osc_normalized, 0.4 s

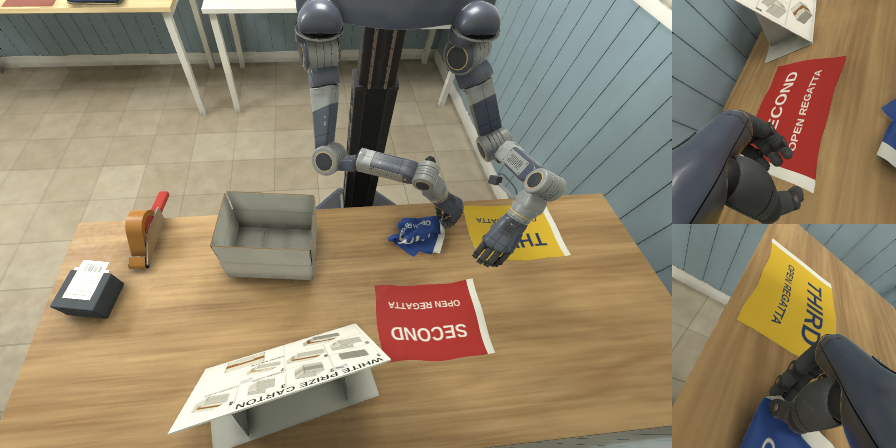R 380 199 847, -1 0 -100, 17 99 0, 0, tips 14 37 125, 21 51 126, 3 53 126, -12 47 122, -28 49 109. L 561 241 939, 0 0 -100, -71 71 0, 31, tips 15 -24 124, 21 -70 125, 4 -70 126, -13 -71 121, -28 -72 109. Base. Camera 973 -227 1745, -54 6 -84, 5 100 3

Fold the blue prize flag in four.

[-0.138, -0.022, 0.021, 0.000, 0.000, 0.000, 1.00, 0.000, 0.000, 0.000, 0.000, 0.000, 0.000, 0.000, 0.000, 0.000, 0.000, 0.000, 0.000, 0.000, 0.000, 0.000, 0.000, 0.000, 0.000, 0.000, 0.000, 0.000, 0.34, 0.000, 0.000, 0.000, 0.000, 0.000, 0.000, 0.000, 0.000, 0.000, 0.000, 0.000, 0.000, 0.000, 0.000, 0.000, 0.000, 0.000, 0.000]
